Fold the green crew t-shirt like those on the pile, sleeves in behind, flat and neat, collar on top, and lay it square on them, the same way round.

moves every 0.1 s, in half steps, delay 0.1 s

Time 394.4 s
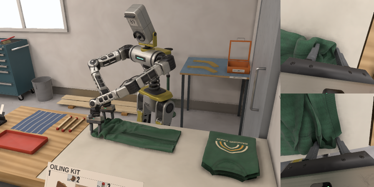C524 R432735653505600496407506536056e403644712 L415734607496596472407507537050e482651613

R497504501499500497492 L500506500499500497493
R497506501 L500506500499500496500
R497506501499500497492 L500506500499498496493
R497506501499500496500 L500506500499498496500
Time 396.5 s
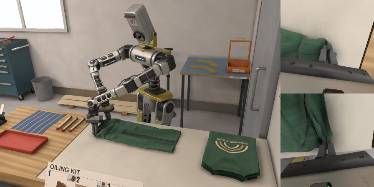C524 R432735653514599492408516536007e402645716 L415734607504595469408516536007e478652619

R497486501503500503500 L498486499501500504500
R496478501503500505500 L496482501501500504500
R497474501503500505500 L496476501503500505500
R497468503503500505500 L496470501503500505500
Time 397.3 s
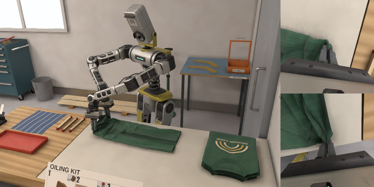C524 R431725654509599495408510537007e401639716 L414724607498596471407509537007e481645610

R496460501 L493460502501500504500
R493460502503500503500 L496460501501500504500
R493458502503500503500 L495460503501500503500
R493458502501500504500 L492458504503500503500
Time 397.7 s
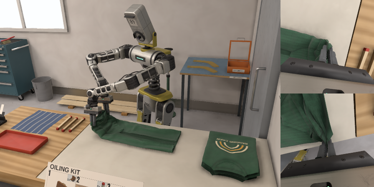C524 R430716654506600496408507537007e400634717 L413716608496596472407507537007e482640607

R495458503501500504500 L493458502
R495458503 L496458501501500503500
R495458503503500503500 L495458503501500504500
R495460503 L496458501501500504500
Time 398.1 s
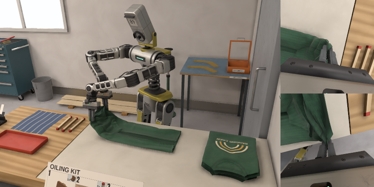C524 R429707655503600497407504538007e399628719 L411707608494596473407504537007e482635605

R497458501503500505500 L496458501501500503500
R497458501 L497458501501500503500
R498458499501500503500 L497458501501500503500
R497460501501500503500 L497460501501500503500
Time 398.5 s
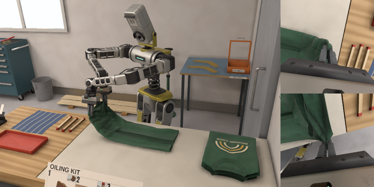C524 R428698655500600498407501538007e399623719 L411698608491596474407501537007e483630603

R497460501e501470503 L497460501501500503500
R497460501501500503500 L498458499501500504500
R497460501501500503500 L498458499
R498460499501500503500 L497460501501500503500
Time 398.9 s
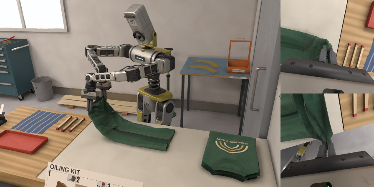C524 R427689655499600499407499538007e399618720 L410689609489596475407499537007e484626601

R497458501501500503500 L497460501
R499458502501500504500 L498458499501500503500
R499460502 L500460500501500503500
R500464500503500503500 L499464502501500503500
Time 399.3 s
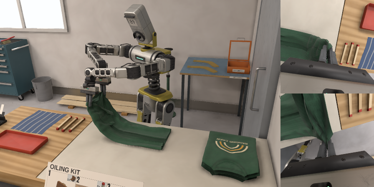C524 R427680655497600499407497538007e399613720 L410680609487596475407497537007e485621600

R498466499 L497468501501500503500
R498472499501500503500 L498472499501500503500
R497478501 L501478498
R500484500 L500484500
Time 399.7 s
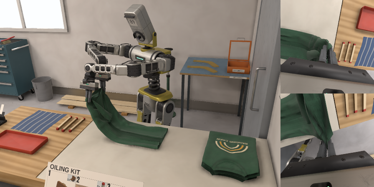C524 R427673655495600501407495537006e400609720 L410673609486596476407495537007e486618599

R500490500 L499490502
L499494502
R500498500
hold
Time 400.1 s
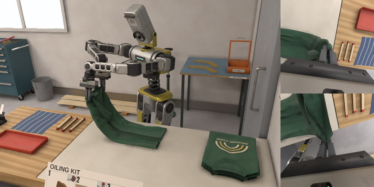C524 R427670655495600501407495537006e400608721 L410670609485596476407495537007e486617599

hold
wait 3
R507498498501500503500 L505498497501500503500
R512494495 L513494494
R521488492501500503500 L523488488501500503500
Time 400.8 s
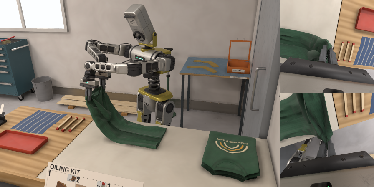C524 R427670655494600501407494538006e400608720 L410670609485596477407494537006e487617599

R531484489501500504500 L530486486501500504500
R536484486 L534484486501500504500
R539484483501500504500 L538484485503500505500
R539486483503500505500 L539486483
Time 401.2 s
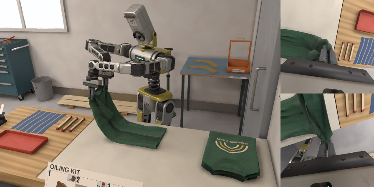C524 R433667653492600501408492537006e402606715 L416667606482596477407491537006e493615593

R541486484503500505500e521478461 L539488483501500503500
R540490486501498504500 L541490484501500504500
R540492486501498504500 L541492484503500505500
R541494484503500505500 L539494483503500505500
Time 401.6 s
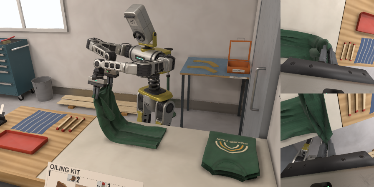C524 R442665649488599502408488537006e407602707 L424665603479595478408488537006e502614587

R541494484 L539496483
R541496484501500503500 L541496484501500503500
R541496484501500504500 L541496484503500503500
R541496484501500504500 L541496484503500505500
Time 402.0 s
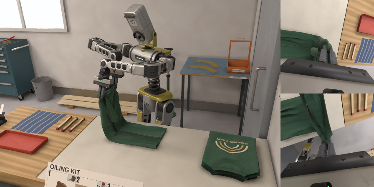C524 R450663646486599504408485537006e412600698 L433663599476595479408485537006e512615581

R541496484501500504500 L541498484e547496484
R538498485503500503500 L538498485501500503500
R534500486501500503500 L534498486501500503500
R526500490501500503500 L526500490501500503500
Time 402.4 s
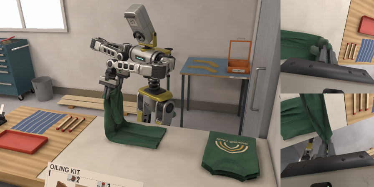C524 R459663643483598505409482536006e418599690 L442663596473594481409482537006e522614578

R517498493 L517500493
R509498497 L508500496
R503500499
hold
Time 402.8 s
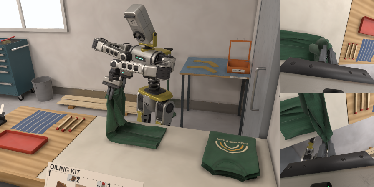C524 R463663641481598506409481536006e422598687 L446663594472594481409481537006e527615577

hold
hold
hold
hold
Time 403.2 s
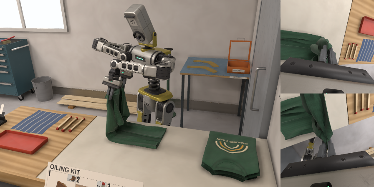C524 R463663641482598506409481536006e422599687 L446663594473594481409481536006e527615577

hold
hold
hold
hold
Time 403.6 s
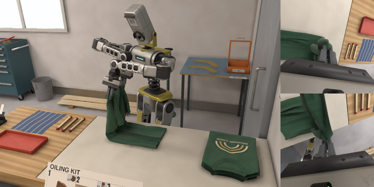C524 R463663641482598506409481536006e422599687 L446663594473594481409481536006e527615577

hold
hold
hold
hold
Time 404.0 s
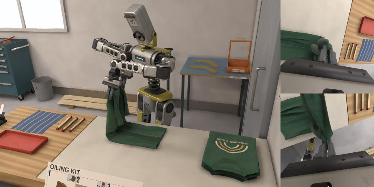C524 R463663641482598506409481536006e422599687 L446663594473594481409481536006e527615577

hold
hold
hold
hold
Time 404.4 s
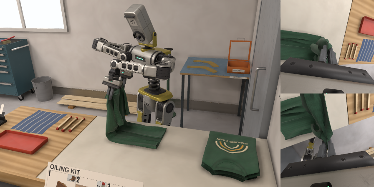C524 R463663641482598506409481536006e422599687 L446663594473594481409481536006e527615577

hold
hold
hold
hold
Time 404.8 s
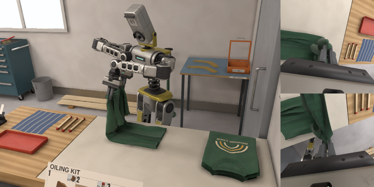C524 R463663641482598506409481536006e422599687 L446663594473594481409481536006e527615577

hold
hold
hold
hold
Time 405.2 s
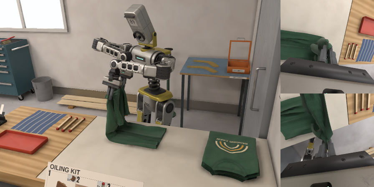C524 R463663641482598506409481536006e422599687 L446663594473594481409481536006e527615577

hold
hold
R499500502 L497500501 B500500501
R499494502 L497494501 B500500502
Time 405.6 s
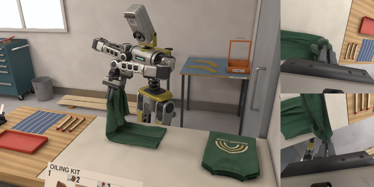C524 R463663641482598506409481536006e422599687 L446663594473594481409481536006e527615577

R497494501 L497494501 B500500504
R497498501 L497496503 B500500505
R497500503499502502500 L495500503500502500500 B500500507
R496500505 L492500504 B500500508
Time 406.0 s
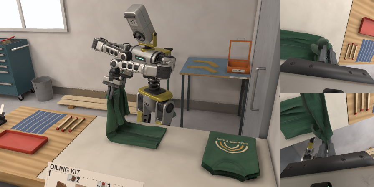C524 R464662641481598505408481535006e421598686 L446662594473594481409481535006e528615577

R494500504500502500500 L492500506500502500500 B500500509
R494500504500504500500 L489500509499504502500 B500500510
R494500506500504500500 L487500508 B500500512
R491500508500504500500 L484500510500504500500 B500500513
